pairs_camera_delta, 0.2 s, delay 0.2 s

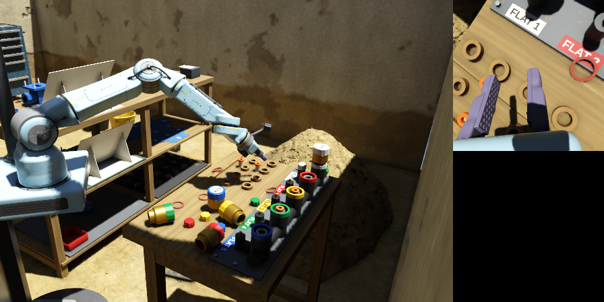R 134 22 1359, 69 57 45, 24 42 -88, 33. Base. Camera 674, 3 -91 -41

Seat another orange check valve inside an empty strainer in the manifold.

position x=-19 y=+3 z=+74 rotation rx=+0.7 ry=-1.2 rz=-6.3 | base forward=+0 left=+0 turn_left=+0.0
